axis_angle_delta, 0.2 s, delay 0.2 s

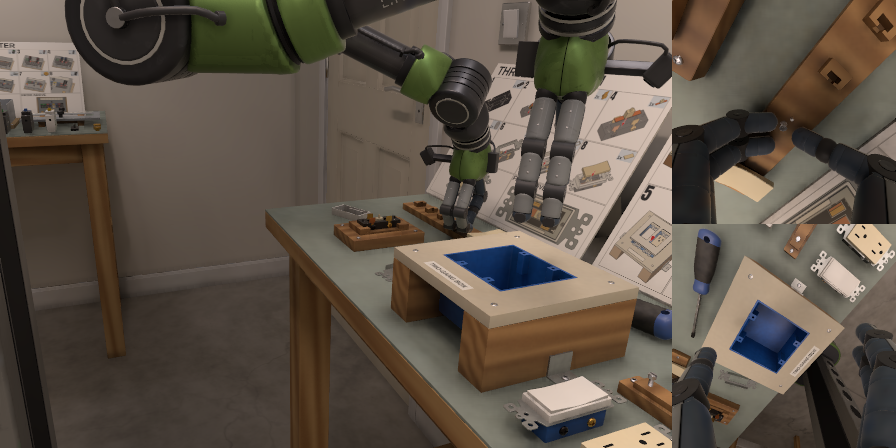R 461 -360 177, -1 0 -100, -77 -64 1, 126, tips 0 -75 146, 12 74 147, -12 74 147. L 604 -29 12, -1 -1 -100, 83 55 -1, 12, tips 0 15 129, 12 -14 131, -12 -14 130. Base. Camera 80 -762 310, 35 88 -32, 93 -37 2

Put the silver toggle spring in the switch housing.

right position: 0.0 0.0 0.0; index: 0.0 0.0 0.0; middle: 0.0 0.0 0.0
left position: 0.0 0.0 -0.2; gripper: 0.6; thumb: 0.0 -0.5 0.1; index: 0.0 0.5 0.0; middle: 0.0 0.5 0.0
base: 0.0 0.0 0.0
